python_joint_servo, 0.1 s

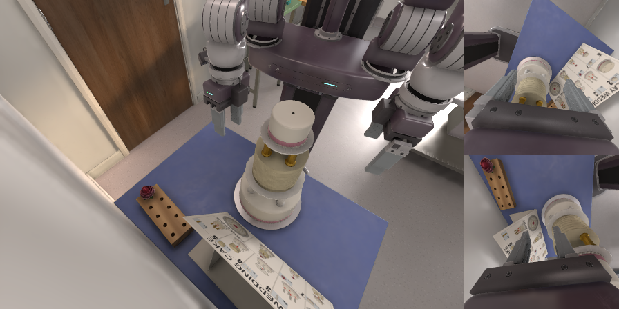R joints -10 20 11 110 4 34 -68, 435 -115 389, 7 5 -100, -96 27 -6, 47. L joints 4 8 14 121 2 36 -87, 369 206 406, 1 -2 -100, 99 14 1, 94. Torso joints 830. Base. Camera 760 67 765, -53 -28 -80, -47 88 0
right.servo_j([-0.172, 0.347, 0.188, 1.926, 0.067, 0.600, -1.182])
right.gripper.move(0.047)
left.servo_j([0.067, 0.138, 0.245, 2.110, 0.031, 0.637, -1.522])
left.gripper.move(0.094)
torso.move(0.830)
base.move(0.000, 0.000, 0.000)

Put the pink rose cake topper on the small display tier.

right.servo_j([-0.093, 0.412, 0.225, 1.901, 0.095, 0.487, -1.123])
right.gripper.move(0.052)
left.servo_j([0.116, 0.149, 0.259, 2.112, 0.015, 0.606, -1.559])
left.gripper.move(0.093)
